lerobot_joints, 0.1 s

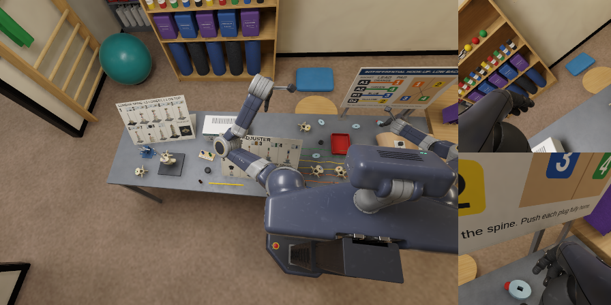R joints 46 73 -122 58 35 -33 120, 639 -380 55, 30 23 -93, 61 -79 0, 30, tips 15 16 125, 15 78 125, 6 44 74, -10 40 66, -22 39 59. L joints 49 82 -34 100 62 -116 27, 481 290 484, 0 0 -100, -100 0 0, 96, tips 15 12 123, 21 -106 124, 4 -106 125, -13 -107 122, -28 -104 102. Torso joints 639. Base. Camera -126 268 1305, 38 17 -91, 12 -98 -14
{"right_j1.pos": 46.4, "right_j2.pos": 72.7, "right_j3.pos": -122.3, "right_j4.pos": 58.0, "right_j5.pos": 34.7, "right_j6.pos": -33.0, "right_j7.pos": 119.6, "right_grip.pos": 31, "right_thumb_x.pos": 15.1, "right_thumb_y.pos": 15.8, "right_thumb_z.pos": 124.7, "right_index_x.pos": 15.1, "right_index_y.pos": 77.9, "right_index_z.pos": 125.5, "right_middle_x.pos": 6.2, "right_middle_y.pos": 43.8, "right_middle_z.pos": 73.8, "right_ring_x.pos": -9.5, "right_ring_y.pos": 40.1, "right_ring_z.pos": 65.9, "right_little_x.pos": -21.7, "right_little_y.pos": 39.5, "right_little_z.pos": 59.2, "left_j1.pos": 49.3, "left_j2.pos": 82.5, "left_j3.pos": -34.2, "left_j4.pos": 99.6, "left_j5.pos": 61.7, "left_j6.pos": -115.6, "left_j7.pos": 26.8, "left_grip.pos": 100, "left_thumb_x.pos": 15.1, "left_thumb_y.pos": 12.0, "left_thumb_z.pos": 123.1, "left_index_x.pos": 21.1, "left_index_y.pos": -105.7, "left_index_z.pos": 124.2, "left_middle_x.pos": 4.0, "left_middle_y.pos": -106.2, "left_middle_z.pos": 125.3, "left_ring_x.pos": -12.5, "left_ring_y.pos": -106.9, "left_ring_z.pos": 121.6, "left_little_x.pos": -28.1, "left_little_y.pos": -104.4, "left_little_z.pos": 102.2, "t1.pos": 638.6, "forward.pos": 0.0, "left.pos": 0.0, "turn_left.pos": 0.0}

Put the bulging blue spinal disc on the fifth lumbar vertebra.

{"right_j1.pos": 44.3, "right_j2.pos": 71.2, "right_j3.pos": -122.0, "right_j4.pos": 53.8, "right_j5.pos": 35.9, "right_j6.pos": -31.1, "right_j7.pos": 118.0, "right_grip.pos": 31, "right_thumb_x.pos": 15.0, "right_thumb_y.pos": 15.7, "right_thumb_z.pos": 124.7, "right_index_x.pos": 15.1, "right_index_y.pos": 77.9, "right_index_z.pos": 125.5, "right_middle_x.pos": 6.2, "right_middle_y.pos": 43.8, "right_middle_z.pos": 73.9, "right_ring_x.pos": -9.6, "right_ring_y.pos": 40.0, "right_ring_z.pos": 65.7, "right_little_x.pos": -21.6, "right_little_y.pos": 39.5, "right_little_z.pos": 59.3, "left_j1.pos": 49.3, "left_j2.pos": 82.5, "left_j3.pos": -34.2, "left_j4.pos": 99.6, "left_j5.pos": 61.7, "left_j6.pos": -115.6, "left_j7.pos": 26.8, "left_grip.pos": 100, "left_thumb_x.pos": 15.0, "left_thumb_y.pos": 12.0, "left_thumb_z.pos": 123.1, "left_index_x.pos": 21.1, "left_index_y.pos": -105.7, "left_index_z.pos": 124.2, "left_middle_x.pos": 4.0, "left_middle_y.pos": -106.2, "left_middle_z.pos": 125.3, "left_ring_x.pos": -12.5, "left_ring_y.pos": -106.9, "left_ring_z.pos": 121.6, "left_little_x.pos": -28.1, "left_little_y.pos": -104.4, "left_little_z.pos": 102.2, "t1.pos": 638.5, "forward.pos": 0.0, "left.pos": 0.2, "turn_left.pos": 0.0}
